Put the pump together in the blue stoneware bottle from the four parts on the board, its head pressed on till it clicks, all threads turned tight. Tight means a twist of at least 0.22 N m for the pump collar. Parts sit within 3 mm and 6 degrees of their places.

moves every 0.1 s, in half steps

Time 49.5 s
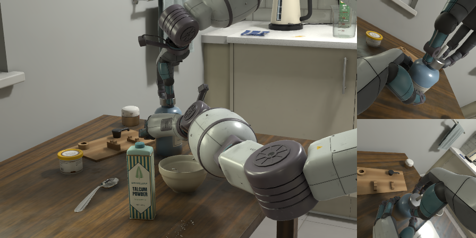C517 R488604659499600499485501599037t521529653i534587655m508586654e595511672 L488631658509550586599500490072t522488653i530396655m506394654e544604499

R500500500504614497500
R500500500502614497500
R498500499502614497500
R498500499502614497500
R498500499502612497500
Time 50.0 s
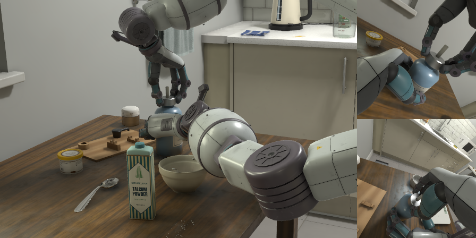C517 R488605659499600500576501566037t521529653i534587655m508586654e573513656 L488631658509550586599500490072t522488653i530396655m506394654e544605499

R498500499499592497500
R500500500497566496500e468502463
R503500499498544499500e469472448
R500498500500524500500e479470456
R500498500
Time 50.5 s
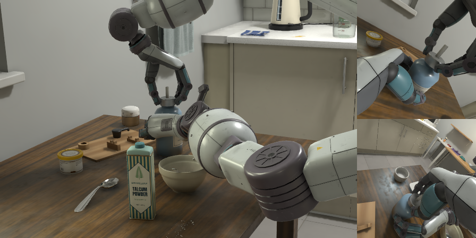C517 R487605659499600501599500516037t520529653i534587655m508586654e565512647 L488631658509550586599500490072t522488653i530396655m506394654e544605499

hold
hold
R500498500498500499500t503519496i498491498m500491498
Rt501505499i500498499m500498499
Rt500499500i500501500m500501500
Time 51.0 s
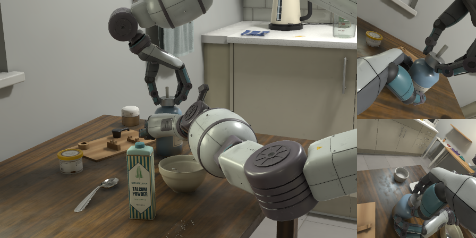C517 R487605659500600501599500516039t520528653i534587655m508586655e564512646 L488631658509550586599500490072t522488653i530396655m506394654e544605499

hold
Rt501500500i500501500m500501500
Rt501500500i500501500m500501500
Rt501498500i500503500m500503500
hold
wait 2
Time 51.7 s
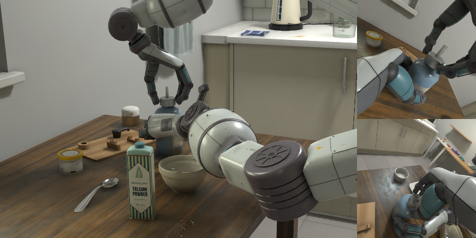C517 R488605659500600500599500516046t521524653i534591655m508590655e564512646 L488631658509550586600500490072t522488653i530396655m506394654e544605499

R500500500500494500500t500499500i500502500m500502500
R500500500500474500500t500497500i500504500m500504500
R501500498500448500500
R503500499500418500500t501498500m501503500
R504500500498398499500e551462528
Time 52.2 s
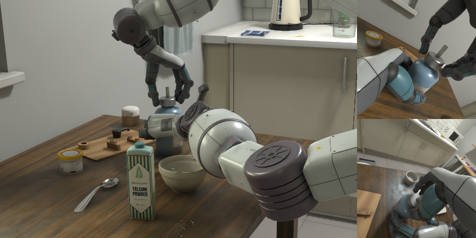C517 R488605659500600500583500556052t521522653i534595655m509594655e567508647 L488631658509550586600500490072t522488653i530396655m506394654e544605499

R503500499497388501500e568474554
R502500501499386502500
R501500503501386503500 Lt501469495m500512499
R500500500499386502500
R501502498499386502500
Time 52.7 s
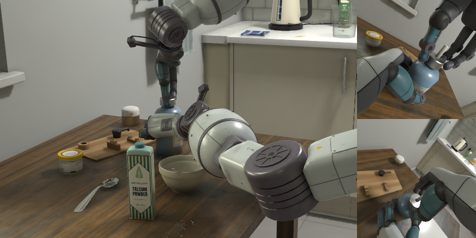C517 R488605659502600500497500600053t521522653i534595655m509595655e586502661 L488631658509550586600500490072t522488653i530396655m506394654e544605499

R502502501496386503500
R502502501496386503500
R501500503496390503500
R499502502498400503500
R499502502498410503500
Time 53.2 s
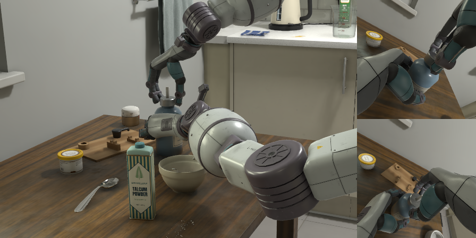C517 R488605660501600501417500556053t521522653i534595655m509595655e612513681 L488631658509550586600500490072t521488653i530396655m506394654e544605499

R500502500496420503500
R498500499497428501500
R497500501497432501500
R499502502497434501500t500503500i500498500m500498500
R498502503497438501500t500502500i500499500m500499500
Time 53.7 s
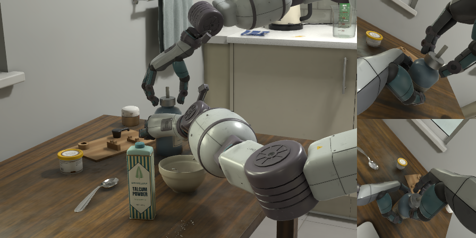C517 R488605660500600502400500497051t522523653i534594655m509594655e622527690 L488631658509550586600500490072t521488653i530396655m506394654e544605499

R499500502497446501500t500509499i499496499m500496499
R499500502497466501500t500501500i500498500m500498500
Rt500502500
Rt501511498i500494500m499494499
Rt501516497i499492499m499492498
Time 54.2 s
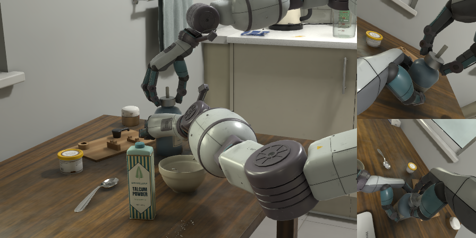C517 R488605660500600501403500477043t522527653i534591655m509591654e623532691 L488631658509550586600500490072t521488653i530396655m506394654e544605499

Rt502523495i499489498m499489497
R498500499498504499500t502526493i498487497m500489496
R498500499500522500500t502527493i498485497m500488497
R500500500500544500500t502527492m500487496
R500500500500558500500
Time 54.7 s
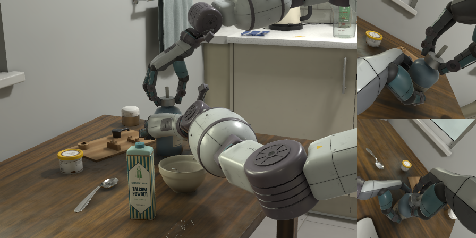C517 R488605660500600500400500497037t521530653i534588654m509587654e623529691 L488631658509550586599500490072t522488653i530396655m506394655e544604499

R500500500500562500500e489468487
R500500500503564499500e482498495
R500500500503572499500e472510496
R499500502502582501500
R500500500502590501500
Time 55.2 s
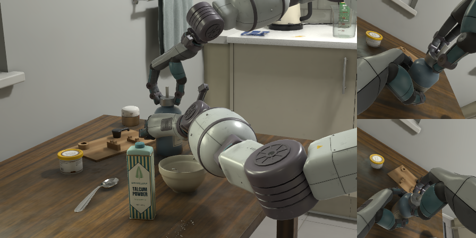C517 R488605660500600499418500557037t521530653i534588655m509587654e617526688 L488631658509550586599500490072t522488653i530396655m506394654e544604499

R499500497503600499500
R499500497504608497500
R498500499504612497500
R500500500502614497500
R500500500502614497500
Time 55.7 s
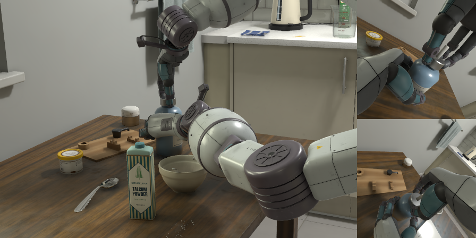C517 R488605659499600499489501599037t521530653i534588655m509587654e593510671 L488631658509550586599500490072t522488653i530396655m506394654e544604499

R500500500502614497500
R498500499502614497500
R498498499502614497500
R500498500502614497500
R500498500501610498500t504528492
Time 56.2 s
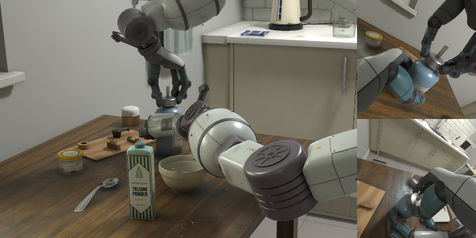C517 R488605659499600500584501555037t521530653i534588655m509587654e572513656 L488631658509550586599500490072t521488653i530396655m506394654e544605499

R500498500499588497500
R500500500499562497500e467498461
R500498500499540497500e471470445
hold
R502498501498506499500
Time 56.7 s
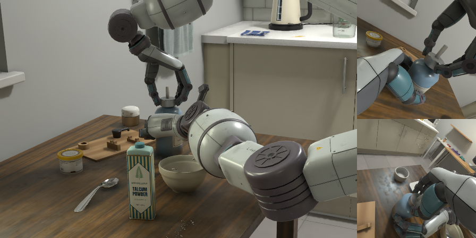C517 R487606659500600500599500516037t521530653i534588655m509587654e564513647 L488631658509550586599500490072t521488653i530396655m506394655e544605499

R503498504
Lt503469496i498519498
Rt503516496i499492498m500493498
Rt500501500i500499500m500499500
Rt500499500i500501500m500501500
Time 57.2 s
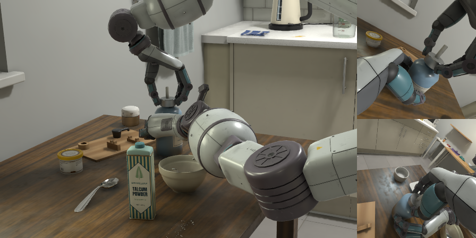C517 R487605659500600500599500516039t520529653i534588655m509587654e564513647 L488631658509550586599500490072t521488653i529396655m506394655e544605499

hold
Rt501501500i500502500m500502500
Rt501501500i500502500
Ri500502500m500502500
Rt501501499m500501500
R500500500500490500500t501500499i500502500m500502500
R500500500500470500500t501496499i500504500m500504500
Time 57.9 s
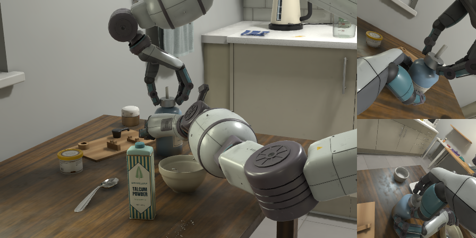C517 R488605659500600500598500518045t520525653i534591655m509590654e564513647 L488631658509550586600500490072t521488653i529396655m506394655e544605499

R500500500500444500500t501495500m500504500
R503498499499418502500
R503500499497402501500t500498501e552468534
R503500499499394502500t500500501m500501500e564482557
R500502500499392502500e577500575
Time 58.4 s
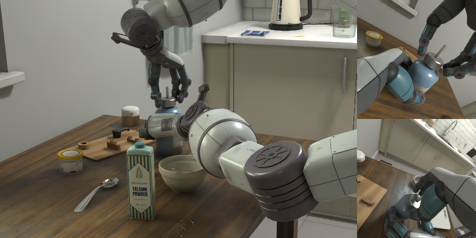C517 R488605659501600499563500578054t521520653i534595655m509594654e574506653 L488631658509550586600500490072t522488653i529396655m506394655e544605499

R500498500499392502500
R502500501499392502500
R500500500499392502500
R500502500499392502500
R500502500496392503500
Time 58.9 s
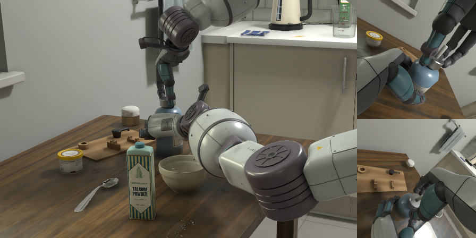C517 R488605660502600501473500596053t521521654i534595655m509595654e596507670 L488631658509550586600500490072t522488653i529396655m506394655e544605499

R500502500496394503500
R500502500496400503500
R499500502498406503500
R497500501496414503500
R497500501496422503500
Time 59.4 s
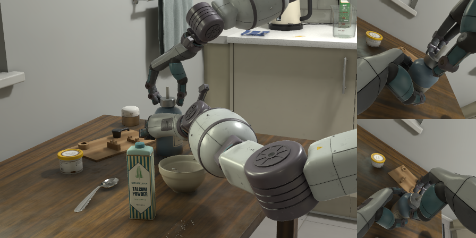C517 R488605660501600501409500542053t521521654i534595655m509595654e618523687 L488631658509550586600500490072t522488653i529396655m506394655e544605499

R499502502497426501500
R499502502497430501500
R497500501497434501500
R497500501497436501500t500502500i500498500m500499500e502548513
R497500501497438501500t500505500i500495500m500495500
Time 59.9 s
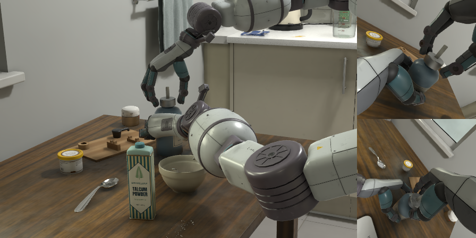C517 R488605660500600502402500482053t521521654i534594655m509595654e623534692 L488631658508550586600500490072t522488653i529396655m506394655e544605499

R498502503496444500500t500507499i500497500m500497500
R497498501496464500500t500501500i500499500m500500501
Rt500501500i500499500m500499500
Rt501508499i500495499m500495499
Rt501517497i499491499m500491498 Lt501468496i500519498
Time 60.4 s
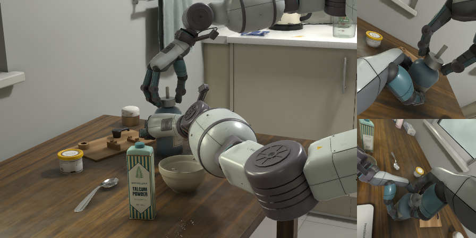C517 R488605660500600500410500457043t521527653i534590655m509591654e621537692 L488631658509550586600500490072t522488653i529396655m506394655e544605499

Rt502523495i499488498m500489497
R500500500500502500500t502527492i498486497m499488496
R500500500500518500500
R500502500502538501500t503528492i498484496m499487496
R500502500502554501500
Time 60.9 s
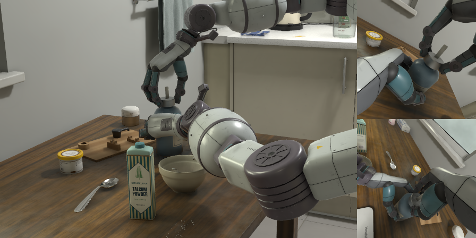C517 R488605660500600500405500469037t521530653i533588654m508587654e622537692 L488631658509550586599500490072t522488653i530396655m506394655e544604499

R500500500500562500500
R500500500501566498500e499472493
R500500500503568499500e487476490
R500500500503572499500
R500500500502576501500
